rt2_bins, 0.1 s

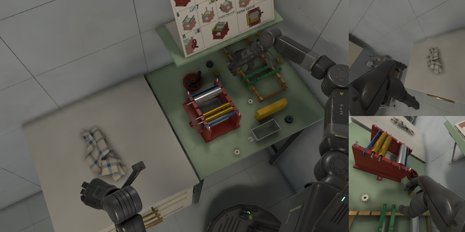R 423 -601 132, -7 -7 -100, 82 56 -10, 42, tips 15 18 124, 24 76 125, 6 75 126, -10 41 65, -22 40 59. L 596 152 387, 0 0 -100, -100 0 0, 96, tips 15 12 123, 21 -106 124, 4 -106 125, -13 -107 122, -28 -104 102. Base. Camera 310 200 1329, 22 -36 -91, -89 -45 -3

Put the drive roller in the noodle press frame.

0 129 115 125 130 123 106 142 128 128 128 128 128 128 128 128 128 128 128 128 128 128 128 128 128 128 128 128 128 0 128 128 128 128 128 128 128 128 128 128 128 128 128 128 128 128 128 128
